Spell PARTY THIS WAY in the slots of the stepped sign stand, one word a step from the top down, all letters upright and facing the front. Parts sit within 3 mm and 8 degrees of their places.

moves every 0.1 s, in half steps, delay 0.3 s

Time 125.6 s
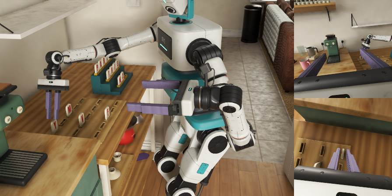C527 R392673543492591459402500520024e454617619 L491602453405507530529494595128e579655473

R500526500
R500514500
hold
hold
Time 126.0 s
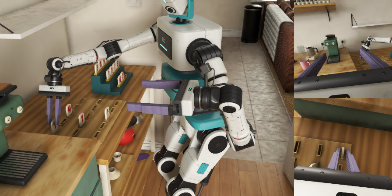C527 R391681543492591460402500521024e455620619 L491602453405507530529494595128e579655473

R498500501498500501476
hold
hold
hold
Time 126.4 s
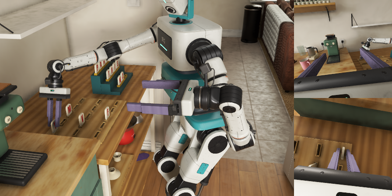C527 R391683543491591460402500521024e455621618 L491602453405507530529494595128e579655473

hold
hold
hold
hold
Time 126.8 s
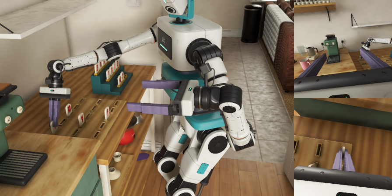C527 R391683544491591459402500521007e455621619 L491602453405507530529494595128e579655473

hold
R500480500
R501462502
R508454515
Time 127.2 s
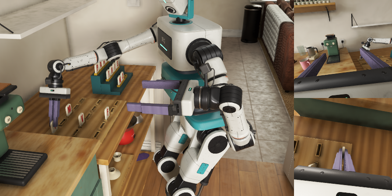C527 R391683544491591459402500521007e455621619 L491602453405507530529494595128e579655473

R515454532
R527458558
R540462582e499526602
R548470594500500497500
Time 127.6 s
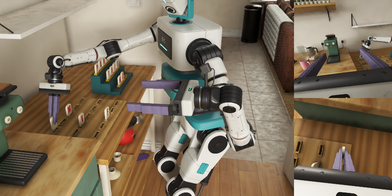C527 R392676545491591459402499521007e454620623 L491602453405507530529494595128e579655473

R548476597
R549480598
R549480598
R548480597
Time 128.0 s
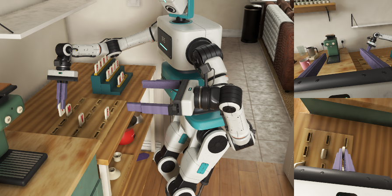C527 R400667561490591459402499521007e454624644 L491602453405507530529494595128e579655474

R548480597
R548480597
R547480599
R546480598
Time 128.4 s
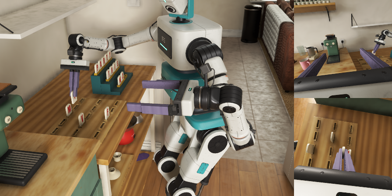C527 R410663582490591459402499521007e459626666 L491602453405507530529494595128e579655474

R548480597
R548480597500498497500
R546480598
R548480597
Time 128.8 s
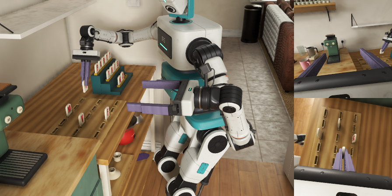C527 R420658603490591459402499521007e470624686 L491602453405507530529494595128e579655474

R548478597
R546478598
R545478596
R546478595
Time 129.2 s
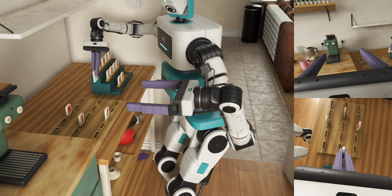C527 R431654624491591459402500521007e487614704 L491602453405507530529494595128e579655474

R548480597
R546478598
R546478598
R546480598
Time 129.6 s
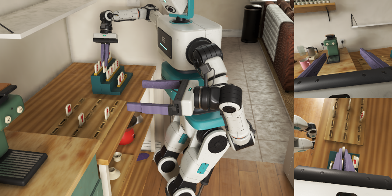C527 R441649645491591459402500520007e510591715 L491602453405507530529494595128e579655474

R548486597
R546498595
R544514589
R535536570
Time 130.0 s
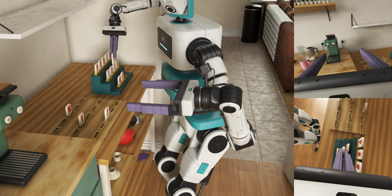C527 R451644667491591459402500521007e530574713 L491602453405507530529494595128e579655474

R524556548
R511580525
R504596510
R501594502
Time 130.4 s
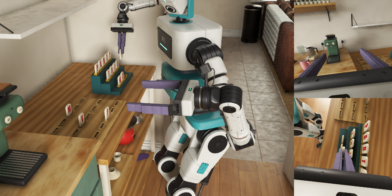C527 R461647685491591458402500521007e540572711 L491602453405507530529494595128e579655474

R500578500
R500552500
R500528500
R500510500
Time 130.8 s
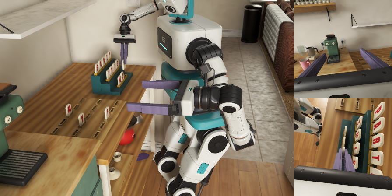C527 R462666689492591459402500520007e537576713 L491602453405507530529494595128e579655474

hold
hold
R500502500
R501506502
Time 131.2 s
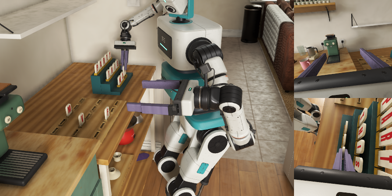C527 R462674689492591459402500520007e534577714 L491602453405507530529494595128e579655473

R500510503e500510503
R498510501
R498510501
R501512502
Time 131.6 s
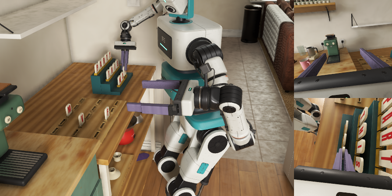C527 R463675689492591459402500521007e534578714 L491602453405507530529494595128e579655474

R500512500
R500512500
R500512500
R500510500
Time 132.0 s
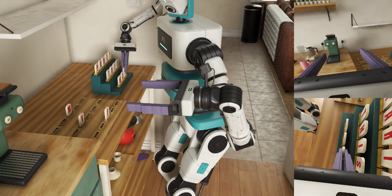C527 R462677689491591459402500521007e534579714 L491602453405507530529494595128e579655474

R500506500
hold
hold
R500502500500500500517
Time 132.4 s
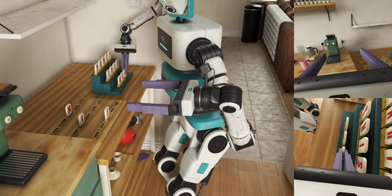C527 R462680689492591459402500521007e533580714 L491602453405507530529494595128e579655473

hold
hold
hold
hold
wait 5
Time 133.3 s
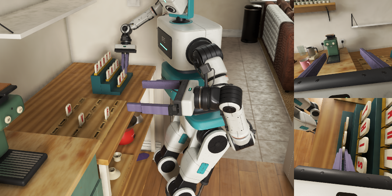C527 R462680689491591459402500521013e533580714 L491602453405507530529494595128e579655474

hold
hold
hold
R500478500
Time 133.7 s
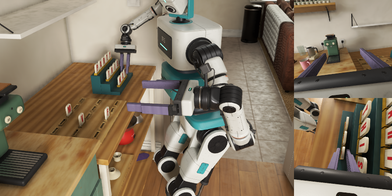C527 R462680689492591459402500521024e533580714 L491602453405507530529494595128e579655473

R500454500
R500426497
R499406490
R496402471
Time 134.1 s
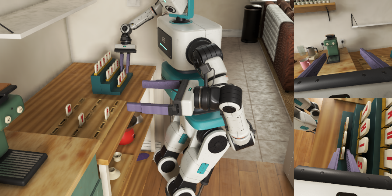C527 R462678689492591459402500520024e533579714 L490602453405507530529494595128e579655473

R493408450497500500540
R492420430499500498540
R491432414500500500540
R489444406498500501540
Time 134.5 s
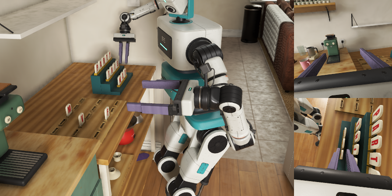C527 R462659686491591460402500521024e539574712 L491602453405507530529494595128e579655473

R488454401497500500540
R488462399497500500540
R488466396497500500540
R488468399497500500531e435526511
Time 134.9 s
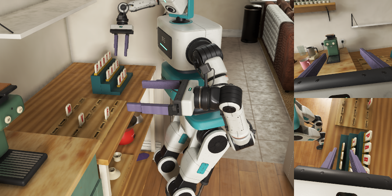C527 R460644669491591460402499521058e539571711 L491602453405507530529494595128e579655474

R488470404e424534511
R491476426
R493484450
R496490474498500501500
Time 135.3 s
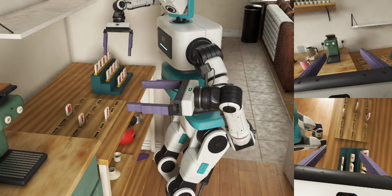C527 R458636646492591460402500521128e528574713 L491602453405507530529494595128e579655473

R498496491
hold
hold
hold
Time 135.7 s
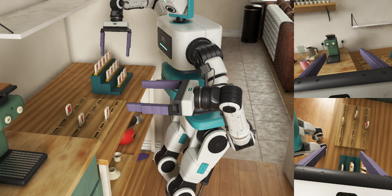C527 R456632635491591459402500521128e516579714 L491602453405507530529494595128e579655473

hold
hold
hold
hold
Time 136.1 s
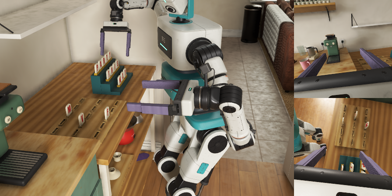C527 R456632634491591459402500521128e516579714 L491602453405507530529494595128e579655473

hold
hold
hold
hold
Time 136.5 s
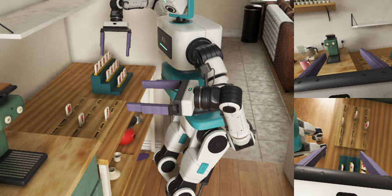C527 R456632635491591459402500521128e516579714 L491602453405507530529494595128e579655473

done
